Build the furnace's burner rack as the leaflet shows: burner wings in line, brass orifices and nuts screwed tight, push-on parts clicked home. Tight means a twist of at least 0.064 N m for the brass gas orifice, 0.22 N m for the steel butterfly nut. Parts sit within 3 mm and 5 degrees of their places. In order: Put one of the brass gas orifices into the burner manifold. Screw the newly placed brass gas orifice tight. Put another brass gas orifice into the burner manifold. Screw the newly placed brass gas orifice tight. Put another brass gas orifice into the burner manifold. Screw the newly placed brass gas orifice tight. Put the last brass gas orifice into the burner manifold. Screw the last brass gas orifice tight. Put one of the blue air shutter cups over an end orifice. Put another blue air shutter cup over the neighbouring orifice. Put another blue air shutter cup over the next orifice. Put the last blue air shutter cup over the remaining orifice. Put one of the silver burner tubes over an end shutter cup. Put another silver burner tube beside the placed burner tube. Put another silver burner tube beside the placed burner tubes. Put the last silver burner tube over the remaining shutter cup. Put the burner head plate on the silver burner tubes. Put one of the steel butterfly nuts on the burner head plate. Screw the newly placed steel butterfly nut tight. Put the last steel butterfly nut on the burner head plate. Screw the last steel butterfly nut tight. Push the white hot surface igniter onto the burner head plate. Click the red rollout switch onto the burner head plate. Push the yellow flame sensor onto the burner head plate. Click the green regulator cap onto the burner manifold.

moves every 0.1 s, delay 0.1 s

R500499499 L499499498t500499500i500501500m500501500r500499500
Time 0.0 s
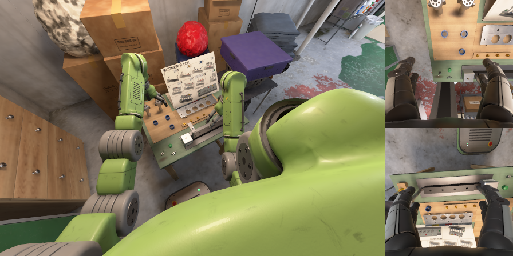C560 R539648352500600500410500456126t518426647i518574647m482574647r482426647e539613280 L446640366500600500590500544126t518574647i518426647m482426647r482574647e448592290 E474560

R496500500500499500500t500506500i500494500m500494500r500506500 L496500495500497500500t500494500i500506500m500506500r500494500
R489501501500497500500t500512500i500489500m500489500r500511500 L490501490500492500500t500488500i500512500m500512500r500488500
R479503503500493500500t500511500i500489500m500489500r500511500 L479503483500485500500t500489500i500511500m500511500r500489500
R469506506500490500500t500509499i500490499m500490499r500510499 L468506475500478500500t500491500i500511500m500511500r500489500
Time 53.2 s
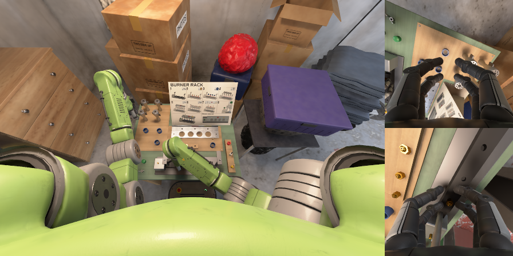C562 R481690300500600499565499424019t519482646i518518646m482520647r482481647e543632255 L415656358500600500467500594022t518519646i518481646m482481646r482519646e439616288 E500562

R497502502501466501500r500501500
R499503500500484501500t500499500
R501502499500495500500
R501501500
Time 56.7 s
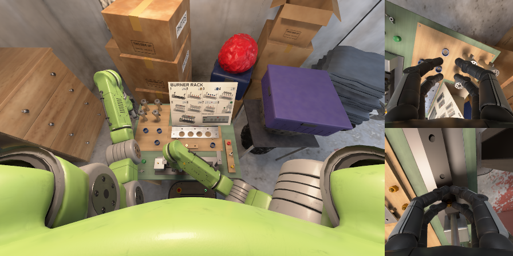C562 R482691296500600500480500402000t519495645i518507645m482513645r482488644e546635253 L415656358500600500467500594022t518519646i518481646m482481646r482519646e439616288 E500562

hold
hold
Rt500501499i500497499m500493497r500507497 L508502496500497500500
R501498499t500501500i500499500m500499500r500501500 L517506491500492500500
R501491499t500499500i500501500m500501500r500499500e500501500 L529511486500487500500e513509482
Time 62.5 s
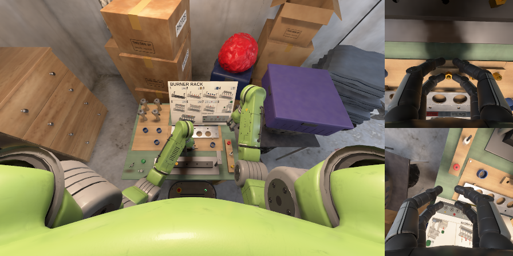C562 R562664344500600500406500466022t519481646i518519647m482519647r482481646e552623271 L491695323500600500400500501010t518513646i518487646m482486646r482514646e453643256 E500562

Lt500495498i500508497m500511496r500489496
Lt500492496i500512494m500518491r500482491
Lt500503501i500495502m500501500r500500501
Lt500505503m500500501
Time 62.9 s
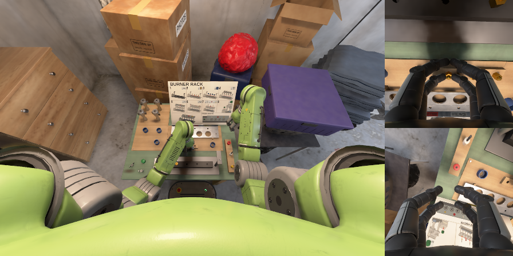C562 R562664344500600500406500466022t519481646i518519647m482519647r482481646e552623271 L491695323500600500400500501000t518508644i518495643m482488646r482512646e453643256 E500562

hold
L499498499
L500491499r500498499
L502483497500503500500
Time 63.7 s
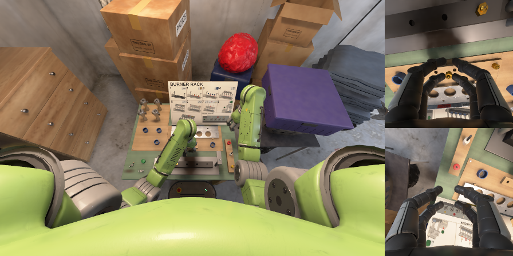C562 R562664344500600500406500466022t519481646i518519647m482519647r482481646e552623271 L497684317500600501405500532010t518513647i518488646m482486648r482514647e454640255 E500562

L533489466499548500500
L533491467499548500500
L530496469499546500500
L527501471500541500500m500503498
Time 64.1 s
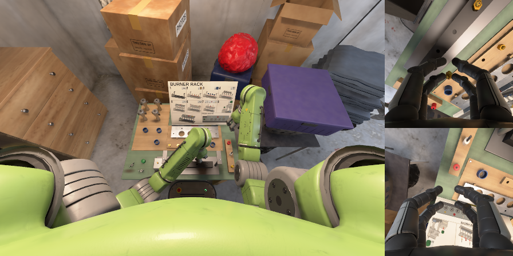C562 R562664344500600500406500466022t519481646i518519647m482519647r482481646e552623271 L511680303500600500450499586010t518513647i518488646m482486647r482514647e455638254 E500562

L518508480500528499500r500496499
L509513490499514499500
L503511496m500503499
L500507498
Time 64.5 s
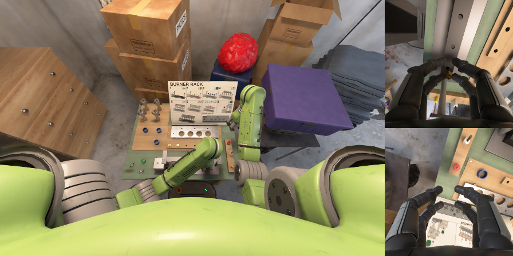C562 R562664344500600500406500466022t519481646i518519647m482519647r482481646e552623271 L518684296499600500484500599010t518513647i518488646m482486646r482513647e455639254 E500562

Lm500504499
hold
hold
hold
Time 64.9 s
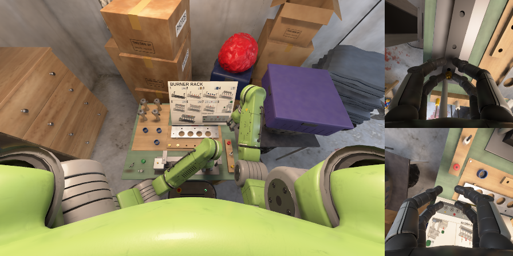C562 R562664344500600500406500466022t519481646i518519647m482519647r482481646e552623271 L518685295500600500483500599010t518513647i518488646m482487647r482513647e455639254 E500562

Lr500496498
hold
Lm500505499
Lr500496499
hold
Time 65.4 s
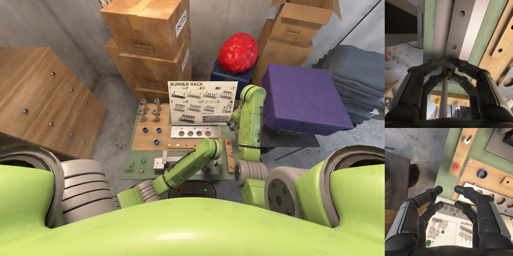C562 R562664344500600500406500466022t519481646i518519647m482519647r482481646e552623271 L518685295500600500483500599010t518513647i518488646m482487647r482513646e455639254 E500562

Lr500495499
Lr500495498
hold
L499500500m500505498r500495498
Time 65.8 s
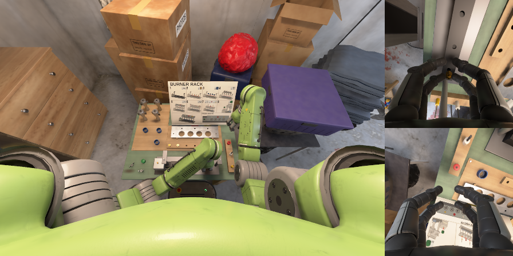C562 R562664344500600500406500466022t519481646i518519647m482519647r482481646e552623271 L518685295500600500483500599010t518513647i518488646m482487647r482513647e455639254 E500562

Lr500495498
L499500499
Lr500494498
hold
hold
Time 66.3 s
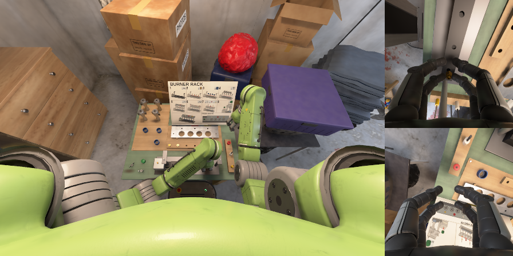C562 R562664344500600500406500466022t519481646i518519647m482519647r482481646e552623271 L517685295500600500483500599010t518513647i518488646m482487647r482513647e455639254 E500562

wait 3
L500500499500501500500
L500502499
L500504499
L500504499
L500504499m500505497r500493498
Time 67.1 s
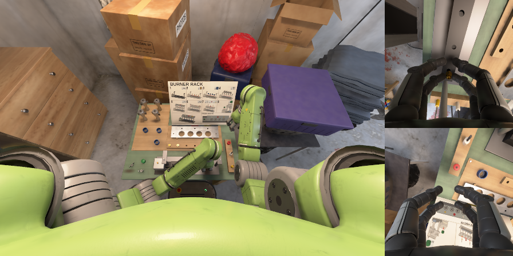C562 R562664344500600500406500466022t519481646i518519647m482519647r482481646e552623271 L518686295500600500484500599010t518513647i518488646m482487647r482513647e455639254 E500562

L499503499
L499503499
L499503499m500506498
L500502499
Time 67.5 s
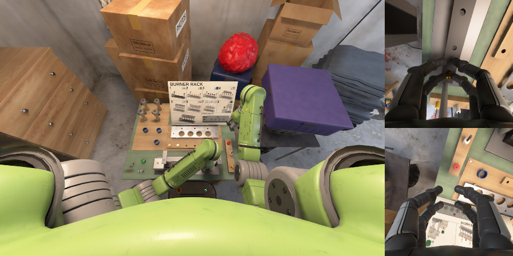C562 R562664344500600500406500466022t519481646i518519647m482519647r482481646e552623271 L518688295500600500484500599010t518513647i518488646m482486646r482513647e455640254 E500562

L500502499
L500502499
L499502499
hold
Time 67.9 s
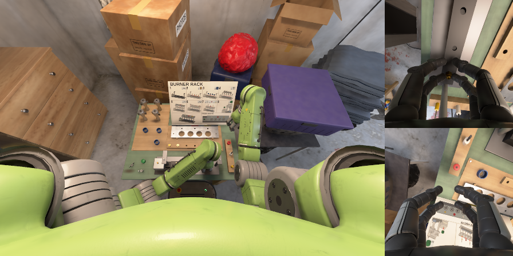C562 R562664344500600500406500466022t519481646i518519647m482519647r482481646e552623271 L518689295500600500484500599010t518513647i518488646m482487646r482513647e454640253 E500562

Lm500506499
hold
hold
Lt500490497i500510497m500515494r500485494
hold
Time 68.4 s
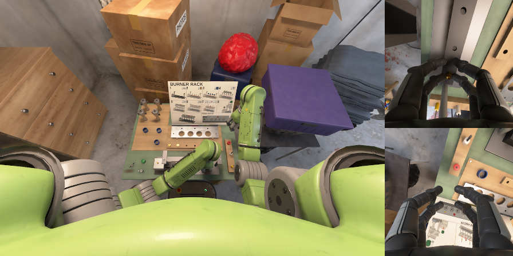C562 R562664344500600500406500466022t519481646i518519647m482519647r482481646e552623271 L518689295500600500484500599005t518510646i518489646m482487647r482513647e454640254 E500562

Lm500514494
hold
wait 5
L499500503500523500500
L499500506500545500500
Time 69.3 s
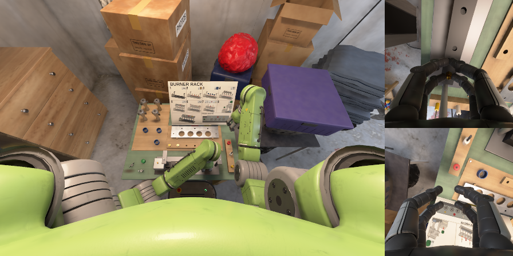C562 R562664344500600500406500466022t519481646i518519647m482519647r482481646e552623271 L517689296500600500498500600000t518506645i518493645m482488646r482513647e455640254 E500562

L501500507501552500500
L503500507501553500500
L504500506500554500500
L505500505500550500500
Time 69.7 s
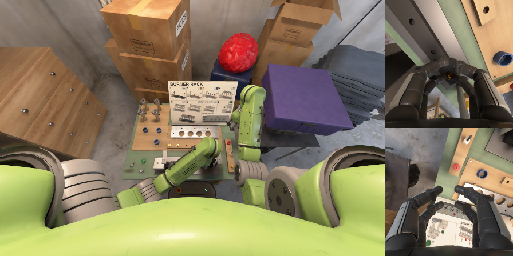C562 R562664344500600500406500466022t519481646i518519647m482519647r482481646e552623271 L519689299500600500571500571000t518506645i518493645m482488646r482513647e457638255 E500562

L503499502501531500500
hold
hold
hold
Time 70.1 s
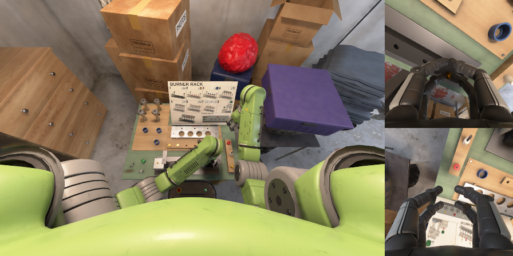C562 R562664344500600500406500466022t519481646i518519647m482519647r482481646e552623271 L520689300500600500587500549000t518506645i518493645m482488646r482512647e457637256 E500562

L499499499500499500500t500498499i500502499m500507497r500492497
L499498499500495500500t500501500i500501500m500500501r500499500
L496497497500476500500i500499500m500499500r500501500
L494496495500457500500t500502500i500498500m500499500r500501500
L494497493500448500500t500502500i500497500m500498499r500502499
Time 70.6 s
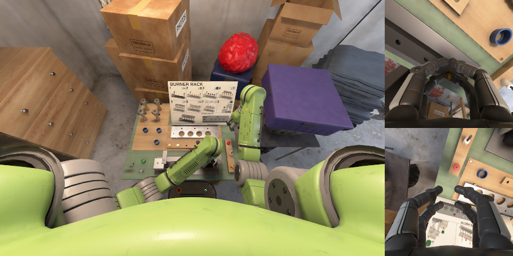C562 R562664344500600500406500466022t519481646i518519647m482519647r482481646e552623271 L519688299500600500572500569000t518507645i518492645m482486647r482514647e456638255 E500562

L496499491500447500500t500503500i500497500m500498499r500502499
L498500491500447500500t500508501i500493501m500494500r500506500
L500500491500447500500t500508501i500492501m500496500r500504500
L501500491500447500500t500506501m500498500r500502500
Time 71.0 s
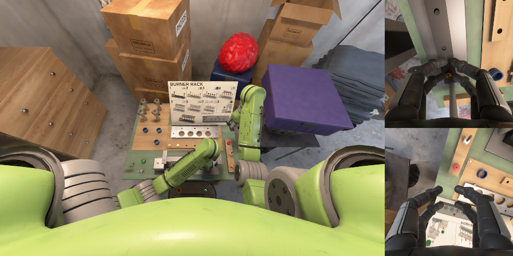C562 R562664344500600500406500466022t519481646i518519647m482519647r482481646e552623271 L518688296500600500500500600011t518513646i518487646m482482647r482518647e455640254 E500562

L502499492500447500500t500503500
L504499492500447500500
L505500493500450500500t500501500i500499500
L503502496500466500500
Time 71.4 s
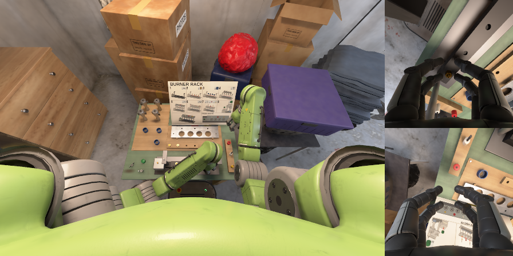C562 R562664344500600500406500466022t519481646i518519647m482519647r482481646e552623271 L519688293500600501428499569020t518518646i518482646m482481646r482519647e455641254 E500562

L501504498500484500500
L500503499500495499500
hold
hold
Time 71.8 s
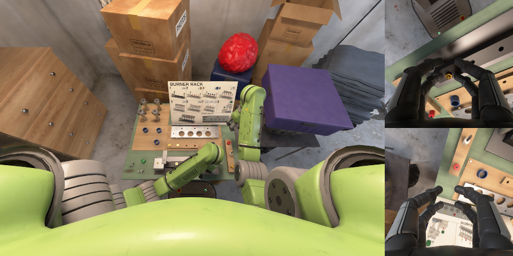C562 R562664344500600500406500466022t519481646i518519647m482519647r482481646e552623271 L520689292500600500414500551020t518518646i518482646m482481646r482519647e455642253 E500562

hold
Lt500484497i500511498m500513496r500486495
Lm500514494r500485494
Lt500488498i500511498m500514495r500486495
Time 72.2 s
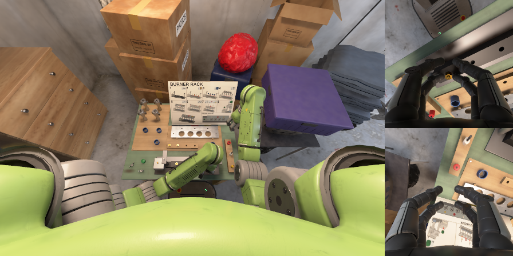C562 R562664344500600500406500466022t519481646i518519647m482519647r482481646e552623271 L520689292500600500414500551001t518506644i518489645m482487645r482513645e455642253 E500562

Li500508498m500514494r500486494
hold
hold
Lm500514494
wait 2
L497499501500523500500
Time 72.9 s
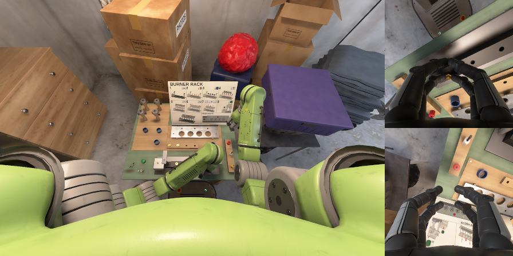C562 R562664344500600500406500466022t519481646i518519647m482519647r482481646e552623271 L520689292500600500414500551000t518505645i518492645m482487644r482512644e455642253 E500562

L494499504500546500500
L494499506500554500500
L496500507500555500500
L498500507500555500500
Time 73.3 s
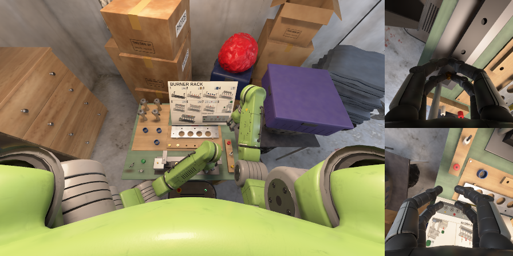C562 R562664344500600500406500466022t519481646i518519647m482519647r482481646e552623271 L518689295500600500473500596000t518505645i518492645m482487644r482512644e454641253 E500562

L499499507501555500500
L501499507501555500500
L503500507500555500500
L504500506500555500500
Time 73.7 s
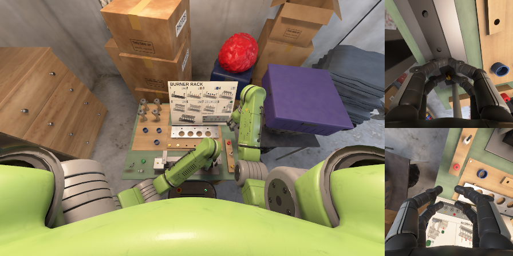C562 R562664344500600500406500466022t519481646i518519647m482519647r482481646e552623271 L518689299500600500553501585000t518505645i518492645m482487644r482512644e456639255 E500562

L505499504501552500500
L503499502501532500500
L501500500500511500500
hold
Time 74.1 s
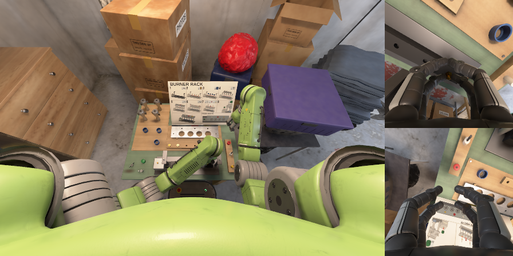C562 R562664344500600500406500466022t519481646i518519647m482519647r482481646e552623271 L520689300499600500587501549000t518505645i518492645m482487644r482512644e458637256 E500562

L499499499
Lt500498499i500504499m500511496r500490496
L499499499500499499500t500499500i500501500m500504499r500496499
L498498498500494499500t500501500i500499500m500499500r500501500
L496497497500476500500t500501500m500499500r500501500
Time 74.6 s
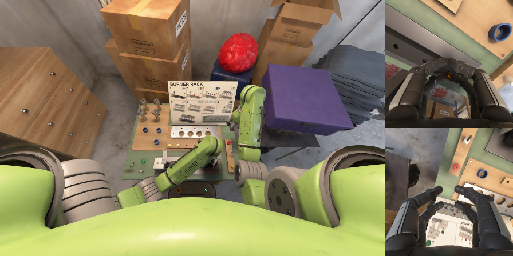C562 R562664344500600500406500466022t519481646i518519647m482519647r482481646e552623271 L519689300500600500585500552000t518505645i518491646m482487645r482513645e457637256 E500562

L495496494500457500500t500502500i500498500m500498500r500501500
L495497493500449500500t500503500i500497500m500498500r500502500
L495499492500447500500t500508500i500494500m500494500r500505500
L497500492500447501500t500510501i500494501m500495501r500505501
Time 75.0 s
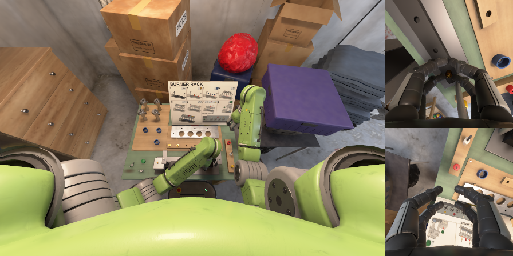C562 R562664344500600500406500466022t519481646i518519647m482519647r482481646e552623271 L518688298501600500530500596006t518510645i518488645m482484645r482516645e455639254 E500562

L499500491500447501500t500508501i500494501
L501500491500447500500m500499501r500501501
L503499492500447500500t500502501m500501501
L504499492500447500500
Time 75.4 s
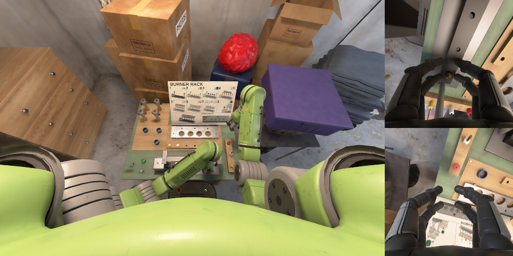C562 R562664344500600500406500466022t519481646i518519647m482519647r482481646e552623271 L518688294500600500452500588019t518518646i518482646m482481646r482519646e454641253 E500562

L505500493500450500500t500501500i500499500
L503503495500466500500
L501504498500484499500
L500503499500495499500
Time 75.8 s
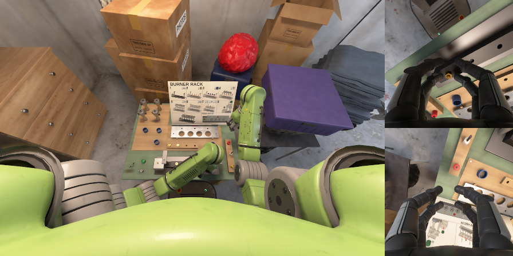C562 R562664344500600500406500466022t519481646i518519647m482519647r482481646e552623271 L519689292500600500414500552021t518518646i518482646m482482647r482519646e455642253 E500562

hold
L500499499500500500500
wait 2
L499500499t500492500i500508500m500508500r500493501
Lt500484497i500511498m500515494r500486495
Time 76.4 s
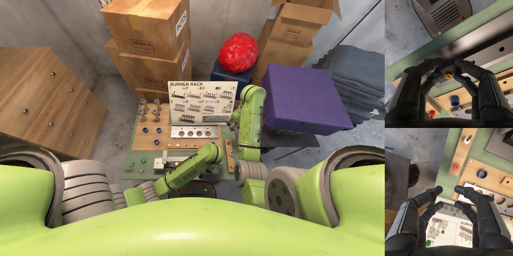C562 R562664344500600500406500466022t519481646i518519647m482519647r482481646e552623271 L520689292500600500414500551021t518518646i518482646m482482647r482519646e455642253 E500562

Li500511497m500515494r500485494
Lt500492498i500510497m500514494r500486494
Lm500514494r500486494
hold
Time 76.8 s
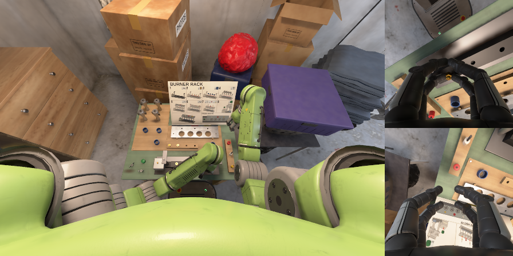C562 R562664344500600500406500466022t519481646i518519647m482519647r482481646e552623271 L519690292500600500414500551000t518505645i518492645m482487645r482512645e455642253 E500562

hold
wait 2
L497499502500523500500
L494499504500547500500
L494499506500555500500
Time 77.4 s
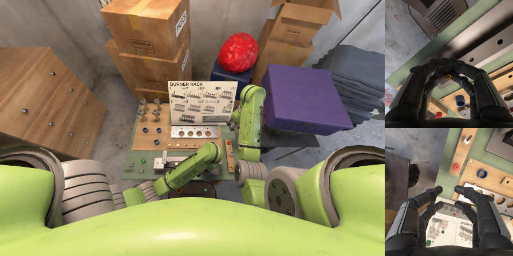C562 R562664344500600500406500466022t519481646i518519647m482519647r482481646e552623271 L518690293500600500436500577000t518505645i518492645m482487645r482512645e454642253 E500562

L496499507500555500500
L498499507501555500500
L499499508501555500500
L501499507500555500500
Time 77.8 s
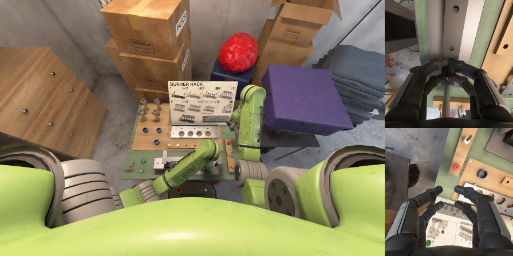C562 R562664344500600500406500466022t519481646i518519647m482519647r482481646e552623271 L517690297500600500514500599000t518505645i518492645m482487645r482512645e455640254 E500562

L503499507500555500500
L504499506500555499500
L505499504500551499500
L503499502501532500500
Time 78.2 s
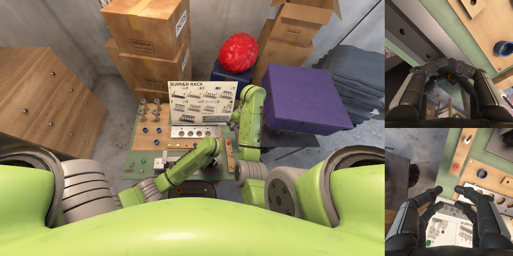C562 R562664344500600500406500466022t519481646i518519647m482519647r482481646e552623271 L519690300500600499582500557000t518505645i518492645m482488645r482512645e457638256 E500562

hold
hold
hold
L499498499t500499499i500503499m500507497r500493497
L499497499500495500500t500501500i500501500m500501500r500499500
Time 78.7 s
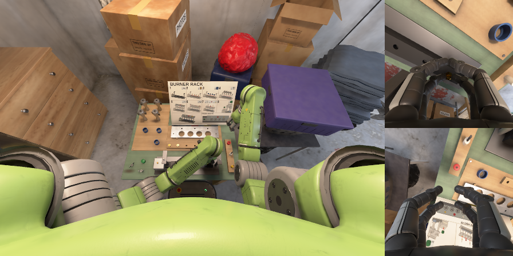C562 R562664344500600500406500466022t519481646i518519647m482519647r482481646e552623271 L520690300500600500587500549000t518505645i518492645m482488645r482513645e457638256 E500562

L496496497500476500500i500499500m500499500r500501500
L494495494500457499500t500501500i500498500m500499500r500501500
L494497492500448499500t500502500i500497500m500498500r500502500
L496499492500447500500t500503500i500497500m500497500r500503500
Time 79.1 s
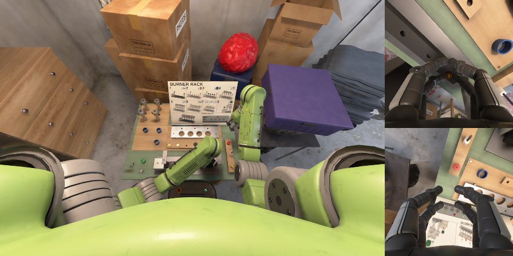C562 R562664344500600500406500466022t519481646i518519647m482519647r482481646e552623271 L518688299500600501557499582000t518507645i518491645m482486646r482514646e455639254 E500562

L498500492500447500500t500509500i500493500m500495500r500506500
L500500491499446500500t500509501i500493501
L501500491499447500500t500507501i500494501m500499501r500503501
L502500491500447500500r500500501
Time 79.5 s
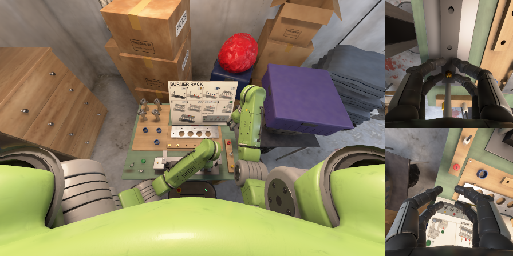C562 R562664344500600500406500466022t519481646i518519647m482519647r482481646e552623271 L518688295500600500480500598016t518516646i518484646m482481646r482519646e454641253 E500562

L503500492500447500500t500502501r500499501
L504500494500450500500
L503502496500467500500r500499500
L502503497500484500500m500499500
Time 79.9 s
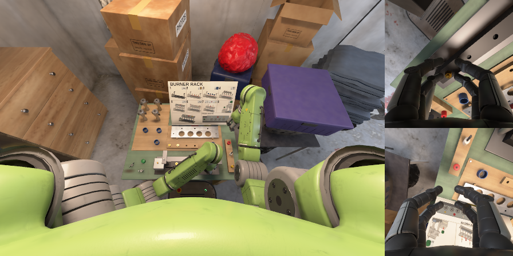C562 R562664344500600500406500466022t519481646i518519647m482519647r482481646e552623271 L519688293500600501418500558020t518518647i518482646m482482647r482519647e455642254 E500562

L500503498
hold
hold
hold
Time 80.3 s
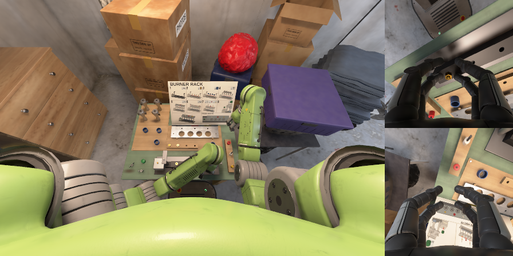C562 R562664344500600500406500466022t519481646i518519647m482519647r482481646e552623271 L519689292500600500414500551021t518519647i518482646m482481647r482519647e455642253 E500562

Lt500484497i500511498m500514495r500486495
Lm500515495r500485495
Li500511498m500514495r500486495
Li500508498m500514494r500486494
hold
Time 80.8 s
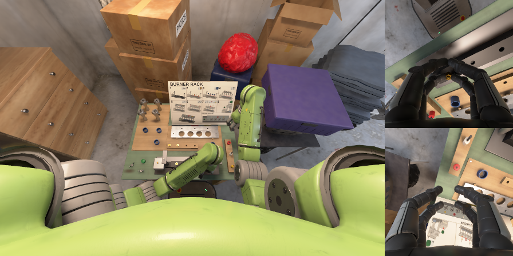C562 R562664344500600500406500466022t519481646i518519647m482519647r482481646e552623271 L519690292500600500414500551000t518505645i518492645m482487645r482512645e455642253 E500562

hold
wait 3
L497499502500523500500
L495499505500546500500
L495499506500554500500
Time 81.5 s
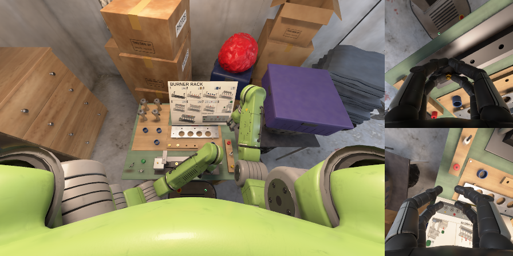C562 R562664344500600500406500466022t519481646i518519647m482519647r482481646e552623271 L519690293500600500429500570000t518505645i518493645m482487645r482512645e454642253 E500562

L496499507500555500500
L498499508500555500500
L500499508500555500500
L501499507500555500500
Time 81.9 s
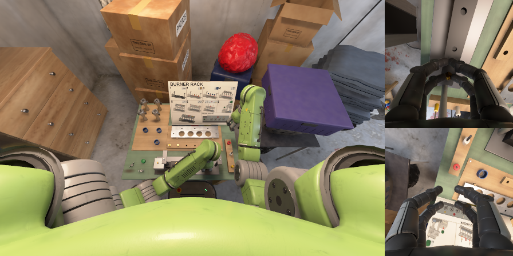C562 R562664344500600500406500466022t519481646i518519647m482519647r482481646e552623271 L517690297500600500504500600000t518505645i518493645m482487645r482512645e455640254 E500562

L503499506501555499500
L504499506501555499500
L505499504500551500500
L503499502500532500500
